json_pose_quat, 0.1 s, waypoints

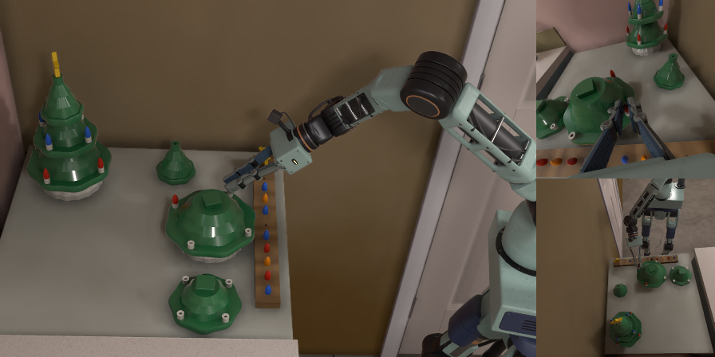R 671 -91 98, 75 27 -60, 34 -94 0, 12. Camera 434 1155 1269, 9 -73 -67, -98 -18 6
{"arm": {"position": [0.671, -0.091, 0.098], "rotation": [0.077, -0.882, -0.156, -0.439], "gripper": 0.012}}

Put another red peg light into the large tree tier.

{"arm": {"position": [0.671, -0.091, 0.095], "gripper": 0.000}}
